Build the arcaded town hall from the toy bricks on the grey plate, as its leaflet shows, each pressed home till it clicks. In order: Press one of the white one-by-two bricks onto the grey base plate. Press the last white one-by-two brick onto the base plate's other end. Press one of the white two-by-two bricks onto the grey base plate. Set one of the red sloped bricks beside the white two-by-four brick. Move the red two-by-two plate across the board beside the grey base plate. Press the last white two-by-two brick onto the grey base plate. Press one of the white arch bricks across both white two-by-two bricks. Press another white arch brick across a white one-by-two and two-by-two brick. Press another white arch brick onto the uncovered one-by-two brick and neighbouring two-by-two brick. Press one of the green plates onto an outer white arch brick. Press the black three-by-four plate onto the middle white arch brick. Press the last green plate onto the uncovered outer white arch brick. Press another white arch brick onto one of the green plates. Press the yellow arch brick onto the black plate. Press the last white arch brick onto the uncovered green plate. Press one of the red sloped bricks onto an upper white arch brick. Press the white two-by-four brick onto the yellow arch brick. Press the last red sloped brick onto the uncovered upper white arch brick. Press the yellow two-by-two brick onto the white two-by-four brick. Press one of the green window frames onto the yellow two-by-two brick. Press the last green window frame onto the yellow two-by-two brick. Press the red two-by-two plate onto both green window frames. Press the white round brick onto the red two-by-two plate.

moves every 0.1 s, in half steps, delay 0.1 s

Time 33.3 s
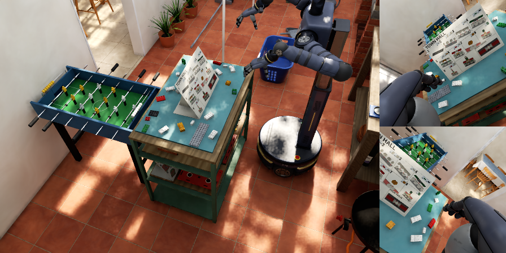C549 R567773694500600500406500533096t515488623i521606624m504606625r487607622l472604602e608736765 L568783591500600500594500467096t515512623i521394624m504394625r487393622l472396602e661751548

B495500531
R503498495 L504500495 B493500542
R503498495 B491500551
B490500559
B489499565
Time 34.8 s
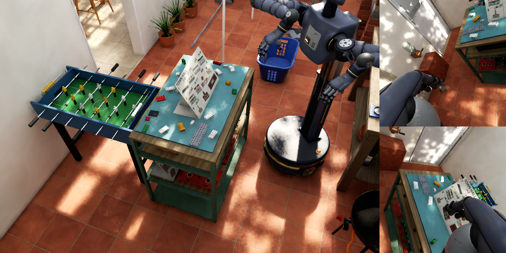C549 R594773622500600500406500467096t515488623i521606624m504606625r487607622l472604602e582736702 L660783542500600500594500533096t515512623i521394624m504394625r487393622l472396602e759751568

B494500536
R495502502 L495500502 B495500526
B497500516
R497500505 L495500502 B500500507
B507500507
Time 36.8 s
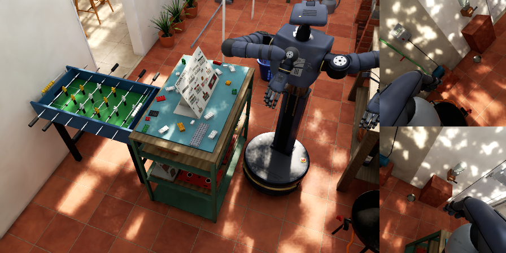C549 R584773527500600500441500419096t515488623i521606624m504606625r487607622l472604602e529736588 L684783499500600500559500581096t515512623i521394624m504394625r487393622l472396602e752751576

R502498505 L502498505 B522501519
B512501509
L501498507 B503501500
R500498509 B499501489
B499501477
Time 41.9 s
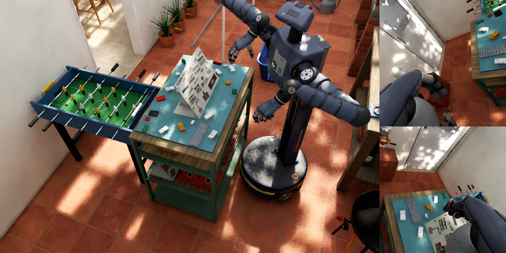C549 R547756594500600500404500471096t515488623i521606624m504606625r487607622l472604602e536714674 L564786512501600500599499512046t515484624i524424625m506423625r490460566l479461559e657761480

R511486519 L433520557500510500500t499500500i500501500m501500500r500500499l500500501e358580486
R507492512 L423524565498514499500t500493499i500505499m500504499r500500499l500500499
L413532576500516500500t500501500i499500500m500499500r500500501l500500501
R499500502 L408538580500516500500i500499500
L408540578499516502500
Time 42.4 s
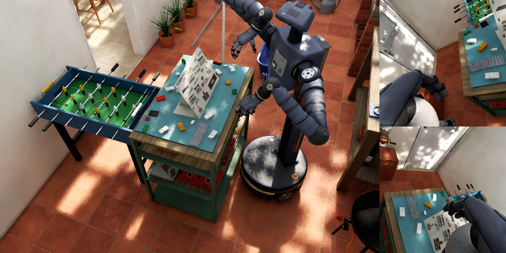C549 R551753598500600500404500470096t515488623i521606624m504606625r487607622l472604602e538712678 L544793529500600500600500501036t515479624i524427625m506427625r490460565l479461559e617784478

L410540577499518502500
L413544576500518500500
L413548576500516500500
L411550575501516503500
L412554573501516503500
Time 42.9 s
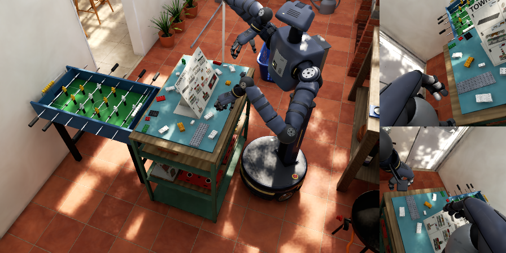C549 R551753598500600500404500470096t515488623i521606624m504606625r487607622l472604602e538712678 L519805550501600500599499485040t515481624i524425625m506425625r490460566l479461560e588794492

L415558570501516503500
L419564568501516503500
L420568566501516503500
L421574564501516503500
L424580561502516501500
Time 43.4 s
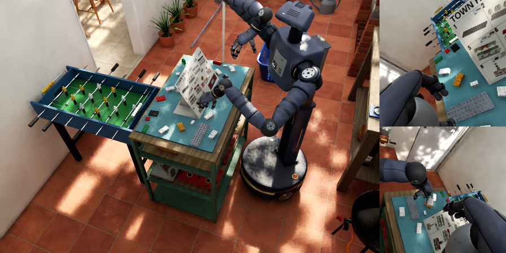C549 R550753598500600500404500470096t515488623i521606624m504606625r487607622l472604602e537712678 L496821570501600500595499470040t515481624i524425625m506425625r490460566l479461560e572801509

L431588556502516501500
L436594551501516503500e473518562
L444602544501516503500
L454608536501516503500
L469606523501514503500
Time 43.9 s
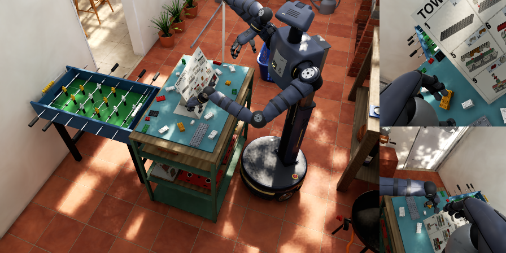C549 R550753598500600500404500470096t515488623i521606624m504606625r487607622l472604602e538712678 L477845586501600499590499456040t515481624i524425625m506425625r490460566l479461560e563806528

L479596512502512501500
L489576504502508501500
L496552498501504503500
L499528497
L501510498
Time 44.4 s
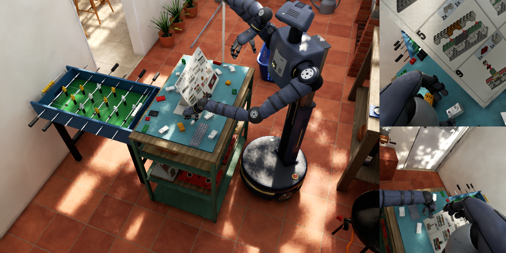C549 R550753598500600500404500470096t515488623i521606624m504606625r487607622l472604602e538712678 L472868590500600500585499447040t515481624i524425625m506425625r490460566l479461560e562812540

hold
L501500498500500500500
hold
L498502499t500497500i500503500m500502500
L500514500500496500500t500489500i500511500m500511500
L502528501500494500500i500512500
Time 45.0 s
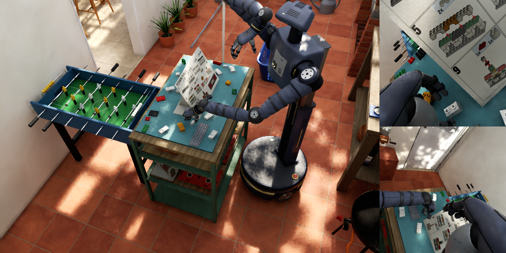C549 R550753598500600500404500470096t515488623i521606624m504606625r487607622l472604602e538712678 L472869590500600500585500447040t515480624i524426625m506426625r490460566l479461560e562812540

L502528501500494500500t500490500i500512500m500511500
L502520501t500491500i500505500m500509500
L500510500t500495500i500505500m500504500
Lt500501500i500504500m500499500
Lt501492497i499506498m500504498r500500499l500500499
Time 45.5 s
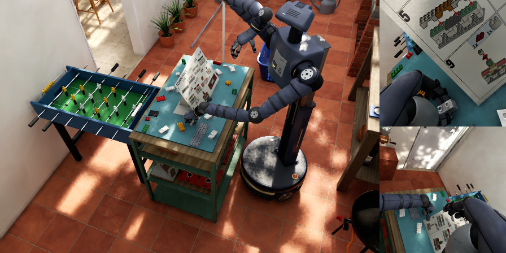C549 R550753598500600500404500470096t515488623i521606624m504606625r487607622l472604602e538712678 L472875590500600500587500450013t515467624i524439626m506439626r490460566l479461560e563814542

Lt502480492i498510496m500510495r500500497l501500497
Lt503473489i497512495m499513494
L500498500t503474489i498512495r500500497
L502484501500496500500t503473489i498514495m499513494r500500497l501500497
L501466498500490500500t503474489
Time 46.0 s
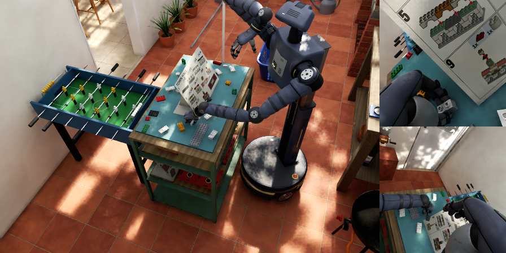C549 R550753598500600500404500470096t515488623i521606624m504606625r487607622l472604602e538712678 L472875590500600500587500450010t515466623i523441625m506440624r490460563l479461557e563814542

L501458483500472500500r500500497
L502458463500450500500t503476490i497513495m500512495r499500497l500500498
L503468448500438500500t503477491i497512495l500500498e510502469
L503476442500436500500t503479492m499511496r500499497l500499498e509502477
L502482441500438500500t503480492i498511495r500499498e508504488
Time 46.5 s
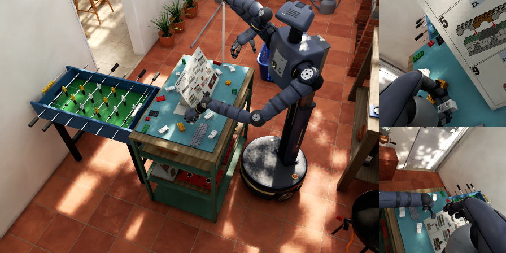C549 R551753598500600500404500470096t515488623i521606624m504606625r487607622l472604602e538713678 L473865583500600500598500482010t515466623i524441625m507440625r490460559l479461554e565814535

L502488441500438500500t502481493i498511496m499510496l500499499e506504496
L502492439500436500500i498510496r500499499l500499499
L503494437500436500500
L503498437498438499500r500499499l500499499
L503502437498438499500
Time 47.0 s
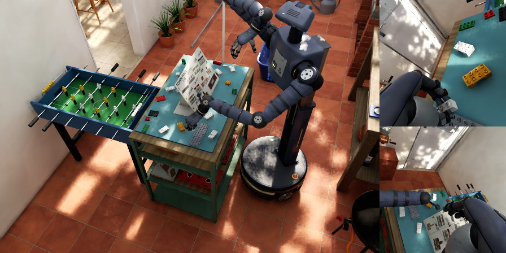C549 R550753598500600500404500470096t515488623i521606624m504606625r487607622l472604602e537712678 L473862566500600500591500541010t515466624i524441625m507440625r490459557l479459552e566815534

L502504439500438500500
L502508439500438500500m499510495r499499499
L503520446498440499500
L504532455498444499500e478480536
L501538474500464500500e481482526
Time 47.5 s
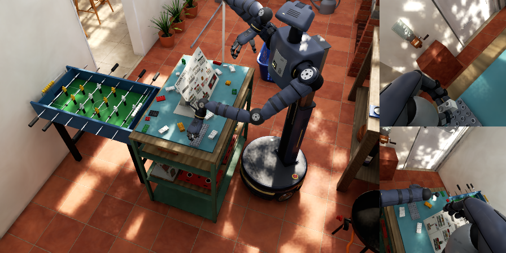C549 R551753598500600500404500470096t515488623i521606624m504606625r487607622l472604602e537712678 L474864549500600500553500585010t515466624i524441625m506441625r490458556l478459551e563814540

L500538491e491492514
L500528500e497496507
hold
hold
hold
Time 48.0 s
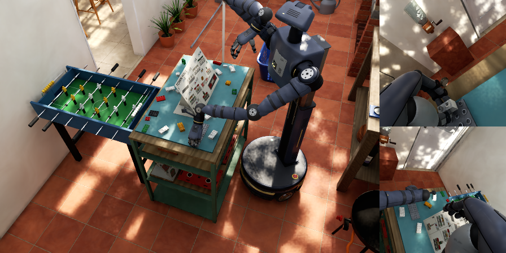C549 R550753598500600500404500470096t515488623i521606624m504606625r487607622l472604602e537712678 L474872545500600500539500592010t515466624i524441625m506441625r490457556l478459551e561811544

L502500501496500500500
L501502503491498500500
L501506503e492492507
L500504500e494490499
L500502500e498496499
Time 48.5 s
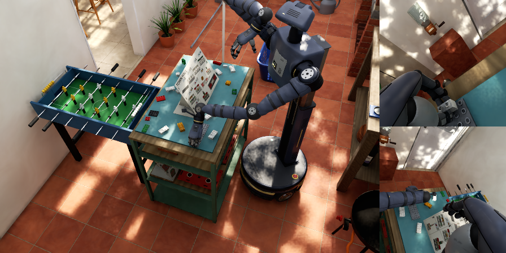C549 R550753598500600500404500470096t515488623i521606624m504606625r487607622l472604602e537712678 L474873546500600496538503592010t515466624i524441625m506441625r490457556l478459551e560810546

hold
hold
L500502500
hold
L501508498
L501514498
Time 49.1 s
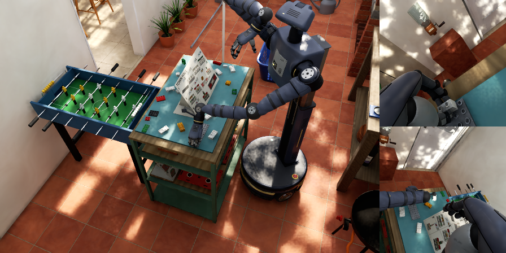C549 R551753598500600500404500470096t515488623i521606624m504606625r487607622l472604602e537712678 L474873546500600496538503592010t515466624i524441625m506441625r490457556l478459551e560810545

L501516498t502479492e497496501
L501516498e496494498
L502516496
Lt502478492i498512496m499511495
hold
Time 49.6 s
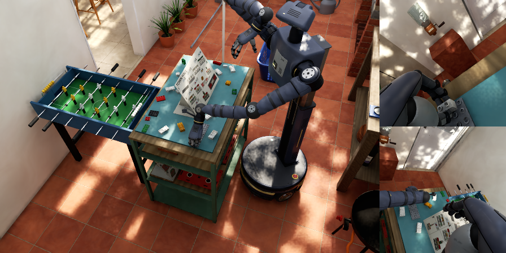C549 R551753599500600500404500470096t515488623i521606624m504606625r487607622l472604602e538712678 L474874546499600496539504592010t515466623i523441625m506441625r490457556l478459551e559809545

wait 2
Rr500499500
Ri501500500m501500500r500480501l501492504
Ri502500500m502500500r501448487l503463506
Rr502437457l507439486
Ri502500500r502457447l507445457
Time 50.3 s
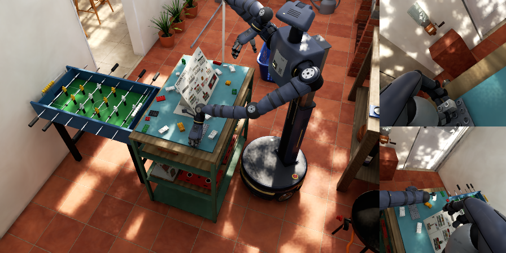C549 R551753599500600500404500470096t515488623i522605624m505606625r488569617l473581609e538712678 L474874546499600496539504592010t515466624i523441625m505441624r490457556l478459551e559809545

Rr502485460l504473453
Rr501498486l501496471
Rr500500498l500501493
R494500499t500504501i500493501m500496500r500500497l500500497 Lt501483494i499509497m500508496
R484494506500504500500t500512501i500485501m500488500l500500498e510492516 L501508498t500494498i500503499m500503499
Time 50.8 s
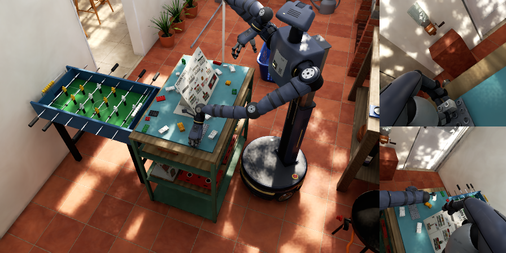C549 R551753599500600500404500470096t515488623i524605624m506606625r490540570l479539562e538712678 L474874546499600496539504592010t515466624i523441625m505441624r490457556l478459551e559809545

R471488515500508500500t500511501i500486501m500488500e519486529 L500502500t500501500i500499500m500499500
R451490534500516500500t500513500i500489500m500488500e512500544 L500500500t500502500i499498500m500498500e496492494
R432498554500522500500t500512500i500489500m500488500e500520555 Lt500503500i500496500m500497500e494490493
R421508573500528500500t500513500i500489500m500488500e500526569 L500498500t500504500i500496500m500496500
R415516586500532500500t500513500i500489500m500488500e513524579 L500496500t500507500i500493500m500494500r500500503l500500503
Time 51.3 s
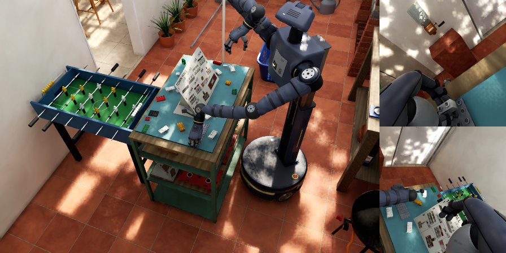C549 R539752608500600500401500484065t515506624i524584626m506588625r490540566l479539560e540713687 L474874546500600496538503592016t515469624i524438625m506438625r490457556l478459551e558807544

R419522592500532500500t500511500i500495500m501489500e515530580 L500486500t500504500r500501504l500501503e496488489
R426526595502532501500t500503500i500495500m501495500 L500474500t500502501r500502507l501502506e494482484
R433532599502532501500t500502500m500496500 L500460500m501498501r500501504l500501504
R440538602501534503500e520546574 L501454498r500500504l500500503
R449544607501534503500t500508499i499495499m500495499r500501498l500500498e532542573 L501462498r500500502l500500502
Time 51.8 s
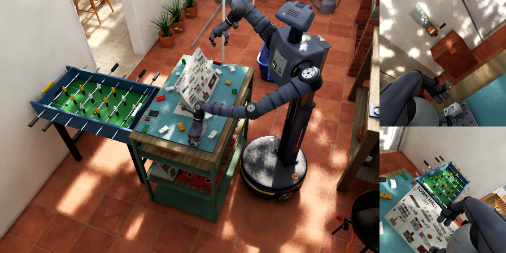C549 R518759634501600500401501515044t515517624i524575626m506576625r490540566l479539560e542724708 L474867546500600496538504592027t515474625i523432625m506432625r490459562l478460557e558804541

R457546608502532501500t500501500i500499500m500499500r500500499l501500500e530552572 L502474501r500500502
R468552609500532500500t500501500i500501500e528564567 L502486501r500500502
R477556609500534500500t500498500r500500501l500500501e532570564 Ll501500501
R486562609502534501500t500499500m500501500e537574562 Lr500501501
R494566606502532501500 Lr500501501
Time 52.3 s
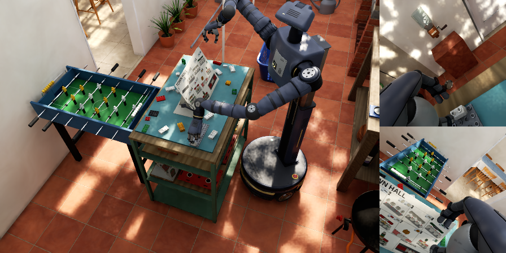C549 R508773664501600499411501545040t515520624i524574626m506574625r490540566l479539559e551740728 L474862546500600496538503592027t515474625i523432625m507432626r490459565l478460559e557802538

R504568604502532501500 Ll500501501
R514572602502532501500
R521576596502532501500
R527578593502534501500
R533582589502534501500
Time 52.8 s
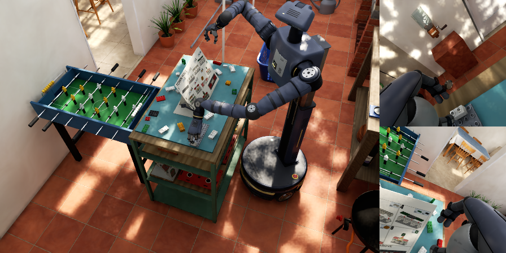C549 R511794692500600500428500570041t515519624i524574626m506575625r490540566l479539560e566764742 L474862546500600496538503592027t515474625i523432625m507432626r490460566l478461560e557802538

R536586582500532500500
R541588577500532500500e591542514
R543592573503532499500e592508515
R543596567503532499500e580488509
R545598559500532500500
